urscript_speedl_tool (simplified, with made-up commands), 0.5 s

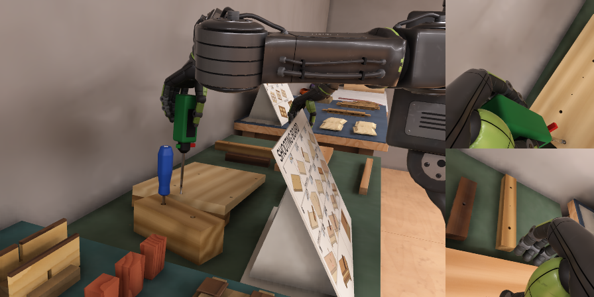R 289 264 1345, 0 100 1, -75 0 66, 47, tips 15 15 125, 21 78 125, 4 78 125, -12 79 122, -27 80 109. L -69 179 902, -1 100 -8, 68 -5 -73, 35, tips 15 -19 124, 21 -69 126, 4 -69 126, -13 -68 122, -28 -65 110. Base. Camera 408, 2 26 97, 100 -7 0

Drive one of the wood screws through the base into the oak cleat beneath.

right: speedl(in_tool([-0.001, -0.001, 0.000, 0.00, 0.00, 0.00]), a=5)
right: rq_move(128)
right: set_thumb([0.000, 0.000, 0.000])
right: set_index([0.000, 0.000, 0.000])
right: set_middle([0.000, 0.000, 0.000])
right: set_ring([0.000, 0.000, 0.000])
right: set_little([0.000, 0.000, 0.000])
left: speedl(in_tool([0.001, 0.004, 0.023, -0.02, 0.00, 0.00]), a=5)
left: rq_move(201)
left: set_thumb([0.003, -0.001, -0.001])
left: set_index([0.000, 0.000, 0.000])
left: set_middle([0.000, 0.000, 0.000])
left: set_ring([0.000, 0.000, 0.000])
left: set_little([0.000, 0.000, 0.000])
set_base([0.000, 0.000, 0.000])
